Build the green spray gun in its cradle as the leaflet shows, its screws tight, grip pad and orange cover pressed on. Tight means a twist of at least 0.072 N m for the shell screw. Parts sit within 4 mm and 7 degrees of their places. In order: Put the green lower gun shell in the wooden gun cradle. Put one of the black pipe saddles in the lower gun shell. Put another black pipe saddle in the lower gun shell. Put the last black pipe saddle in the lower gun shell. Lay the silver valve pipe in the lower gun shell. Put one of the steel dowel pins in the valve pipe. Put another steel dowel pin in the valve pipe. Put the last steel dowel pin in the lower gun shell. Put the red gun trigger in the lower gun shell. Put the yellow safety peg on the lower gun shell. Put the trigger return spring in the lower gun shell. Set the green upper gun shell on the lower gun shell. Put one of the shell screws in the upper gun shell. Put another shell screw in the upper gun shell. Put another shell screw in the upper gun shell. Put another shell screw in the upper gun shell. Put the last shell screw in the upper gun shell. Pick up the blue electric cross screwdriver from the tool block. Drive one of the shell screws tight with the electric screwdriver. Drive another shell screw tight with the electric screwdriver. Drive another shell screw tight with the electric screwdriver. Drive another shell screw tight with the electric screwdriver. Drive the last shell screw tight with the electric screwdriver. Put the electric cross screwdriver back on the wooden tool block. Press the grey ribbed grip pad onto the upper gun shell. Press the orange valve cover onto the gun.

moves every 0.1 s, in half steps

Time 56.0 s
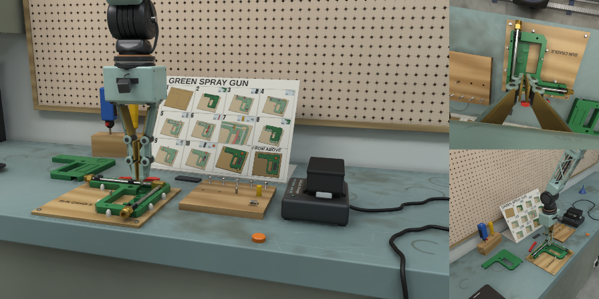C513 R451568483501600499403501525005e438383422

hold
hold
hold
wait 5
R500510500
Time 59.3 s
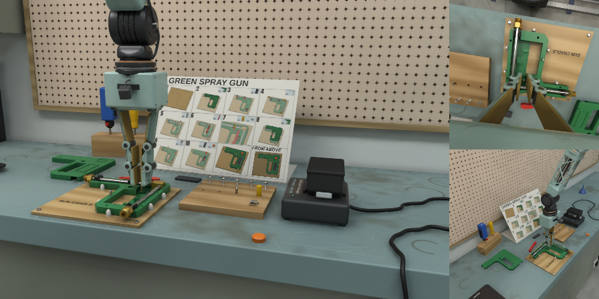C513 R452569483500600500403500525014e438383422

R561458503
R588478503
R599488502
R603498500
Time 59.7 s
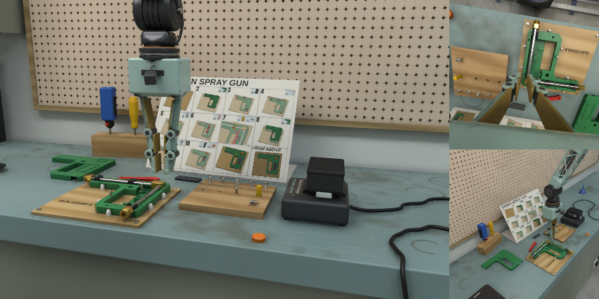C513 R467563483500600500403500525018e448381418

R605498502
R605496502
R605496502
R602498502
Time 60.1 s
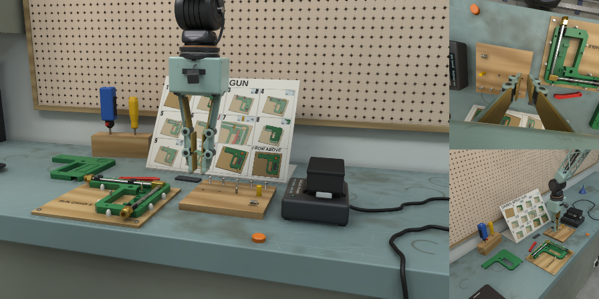C513 R489562483499600500403499525018e461385416

R599500502
R591508503
R574520501
R543530500
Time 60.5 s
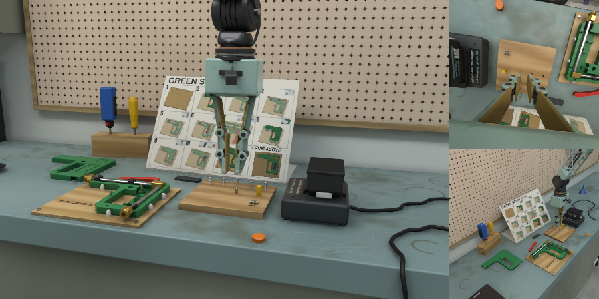C513 R507563484499600499403499525018e472390415

R514528499
R499518502
hold
hold
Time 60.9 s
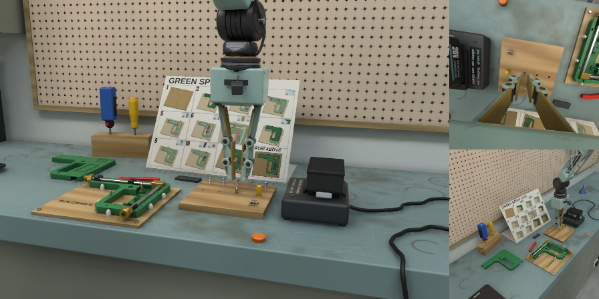C513 R509567484500600500403500525018e474393417

hold
hold
hold
hold
R498512499
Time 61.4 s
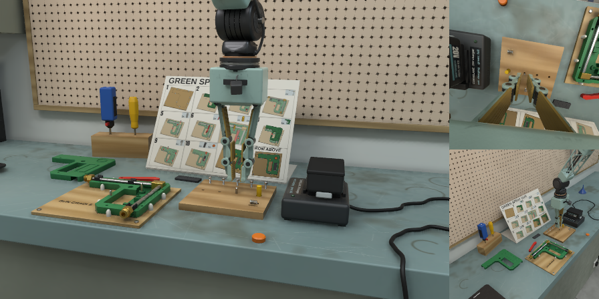C513 R509567484500600500403500525018e473392417

R498524499
R500534500
R500532500
R500520500
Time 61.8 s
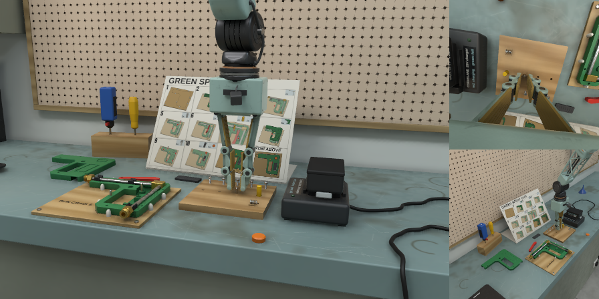C513 R509574484500600500403500525018e474396419

R500510500
hold
R500500500502500501482
hold
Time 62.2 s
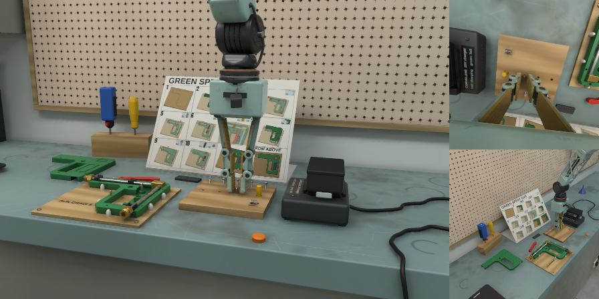C513 R509574484500600500403500525015e475397419

hold
hold
hold
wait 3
R500478500
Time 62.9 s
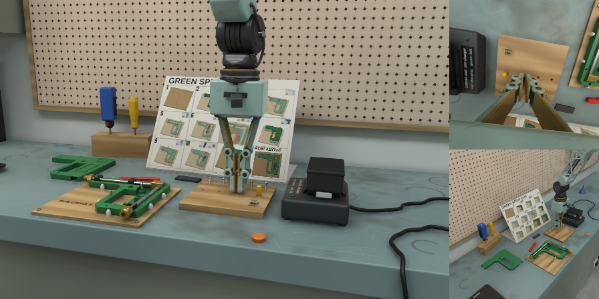C513 R509574484500600500403500525005e475396419

R496456502
R473440506
R446448513
R416468520
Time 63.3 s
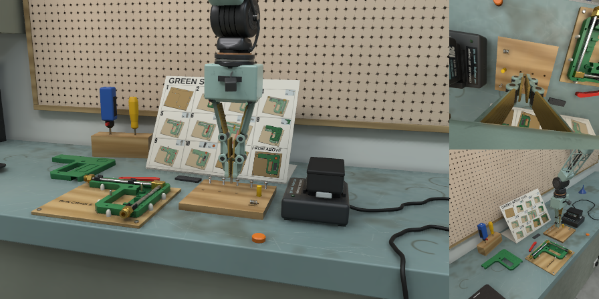C513 R504564485500600501403499525005e470389416

R401488525
R394502527
R394502527499500502500
R395500525
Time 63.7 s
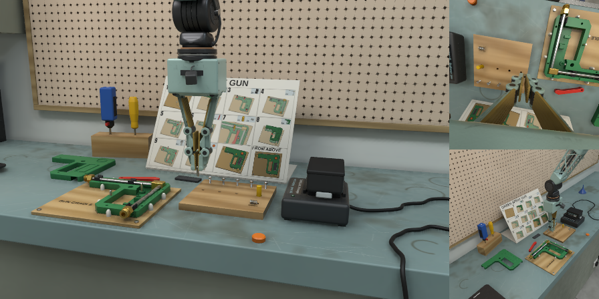C513 R483563490501600500403501525005e456387420

R398502525
R405508523
R421516521
R453526512
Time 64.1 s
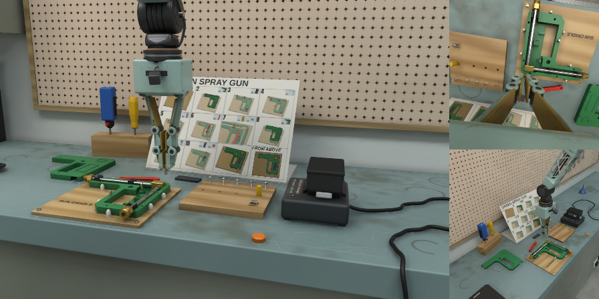C513 R464564495501600500403501525005e444387424

R480528504
R497518500
hold
hold
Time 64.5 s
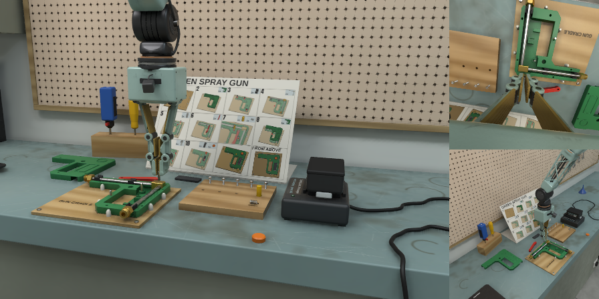C513 R461568495500600500403500525005e444390426

hold
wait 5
R500504500
R500508500
R500512500
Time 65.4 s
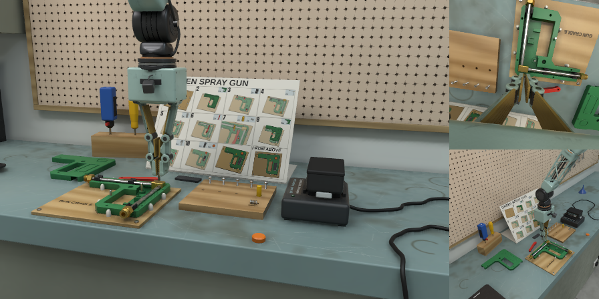C513 R461569495500600500403500525005e444390426

R500514500
hold
hold
hold
R500510500
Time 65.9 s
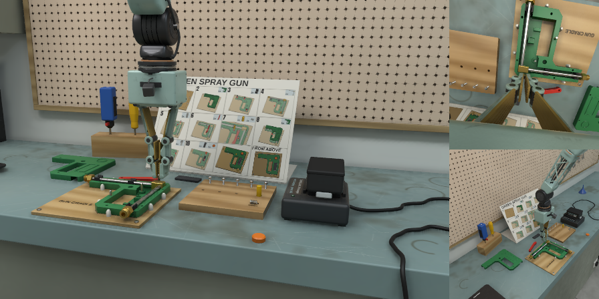C513 R461570495500600500403500525005e444391427

R500518500
R501524498
R501530498
R500526497
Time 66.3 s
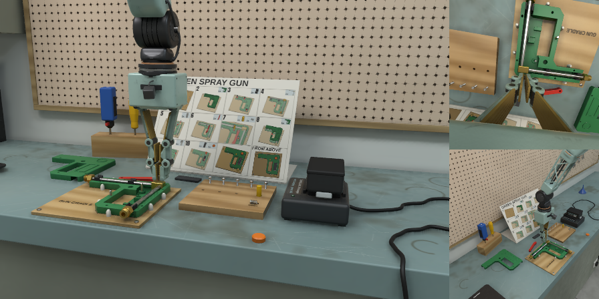C513 R461572495500600500403500525006e444392428

hold
hold
hold
R500518497
hold
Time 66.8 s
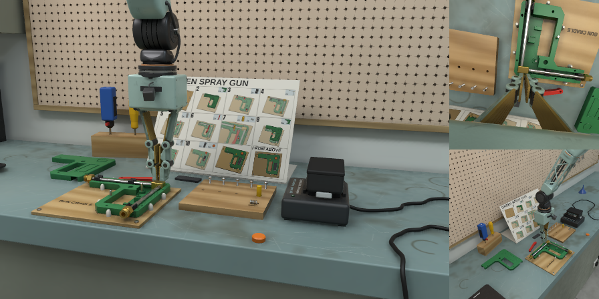C513 R461572495500600500403500525005e444393428

R500520497
hold
hold
hold
R500508497
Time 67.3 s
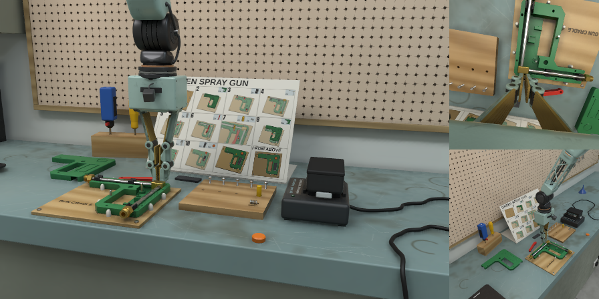C513 R461573495500600500403500525005e444393428

R500504497500502500510
R500502497500502500508
R500502500500500500500
R500502500
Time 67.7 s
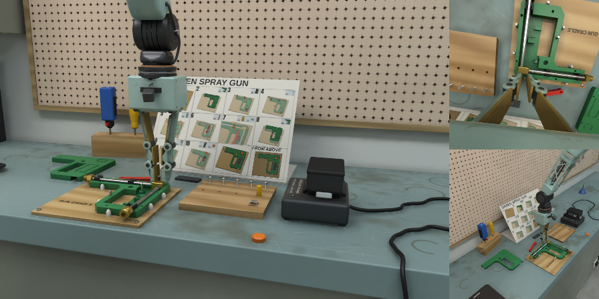C513 R461573495500600500403500526014e444393428

R500500500
R500486500
R500470500
R498466493
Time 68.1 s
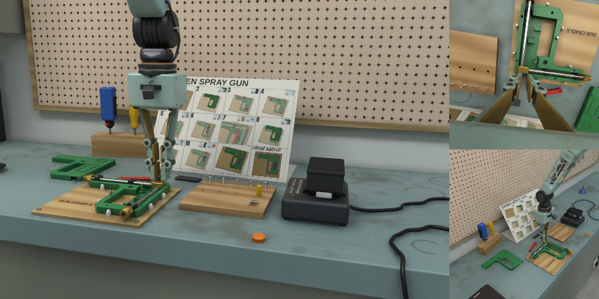C513 R461570495500600500403500526014e444391427

R496476486
R496490489
hold
hold
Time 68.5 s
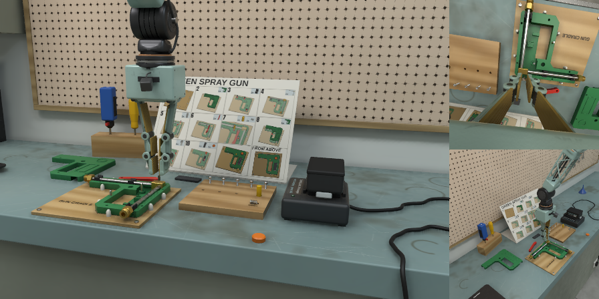C513 R460567493500600501403500526014e443388424

R500502500500500500486
R500500500500500500500
R500500500
hold
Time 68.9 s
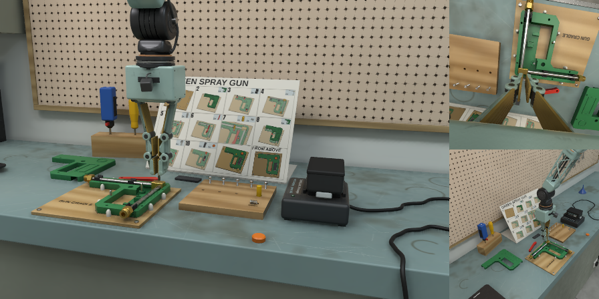C513 R460567493500600500403500526001e443388425

hold
hold
R500502500
R500510500
R500520500
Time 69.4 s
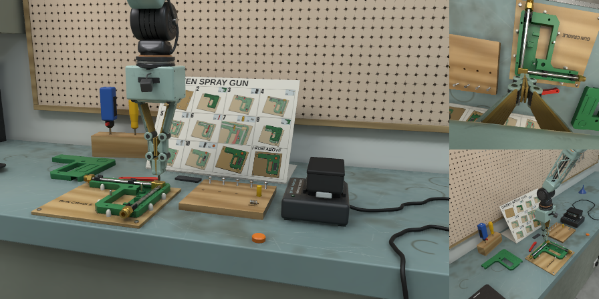C513 R460568493500600500403500526000e443388425

R500526500
R500526497
R500532497
R500536497
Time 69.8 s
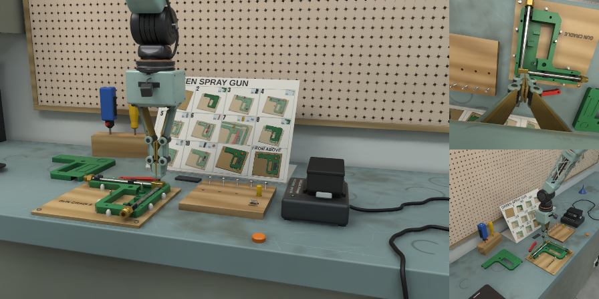C513 R460570493500600501403500526000e444390426

R500532497
hold
hold
R500498497
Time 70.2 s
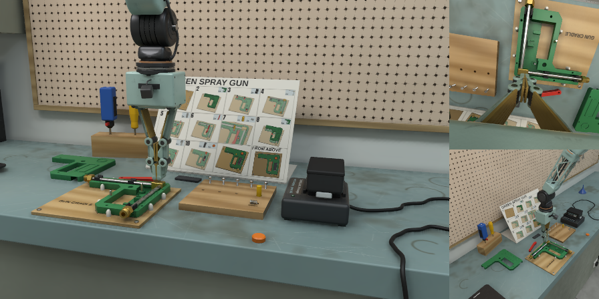C513 R460571493500600501403500526000e444390426

R500474497497498500528
R498462499498484499500
R496466502500470500500
R492484506500462500500
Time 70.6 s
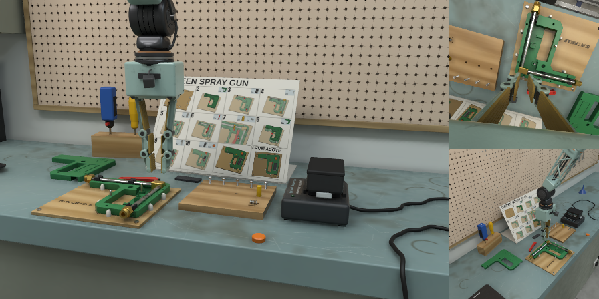C513 R460565493500600500401500512031e443386424

R489490509499460502500
R485490514500460500500
R484492515500460500500
R480496517500462500500
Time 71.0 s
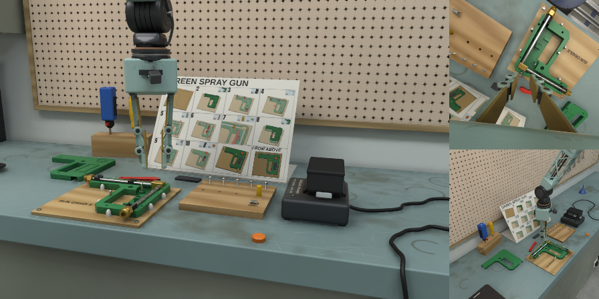C513 R457563496500600500401500483034e441386424

R479498518500462500500
R479500518500460500500
R479500518500460500500
R479500518500460500500
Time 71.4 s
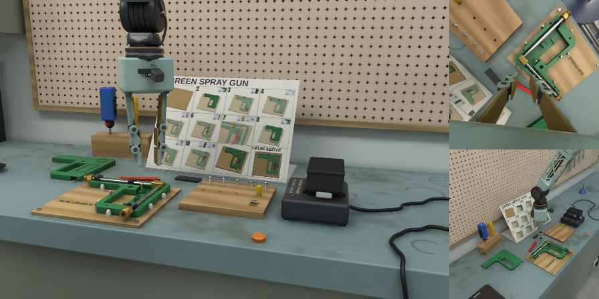C513 R453563500500600500410500456034e438387425

R477500517500462500500
R478500516502462501500
R480500517502462501500
R481500518502460501500
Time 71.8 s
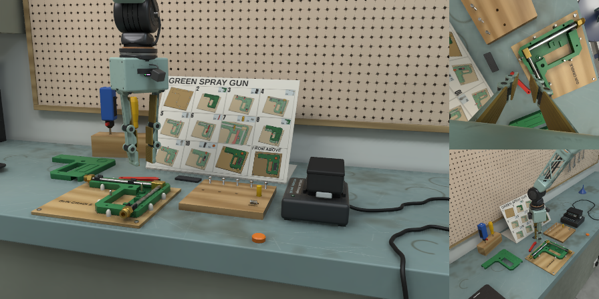C513 R448563503500600500426500433034e435389427

R480498520500460500500
R480500517500460500500
R478500516500460500500
R479500518502460501500
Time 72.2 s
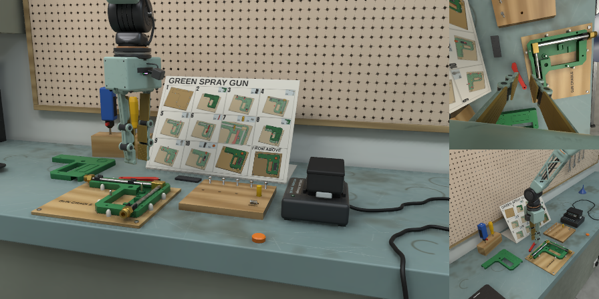C513 R444563507500600500448500414034e432390429

R480500520502462501500
R480502517500462500500
R482506514500462500500
R484510512500460500500
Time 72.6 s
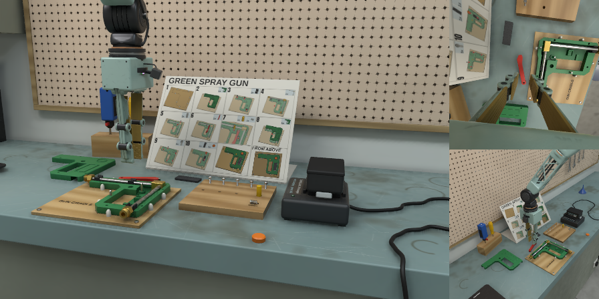C513 R440563510500600499474499403034e430392431

R489512509502462501500
R492512506502464501500
R496514505502468501500
R499518502500478500500
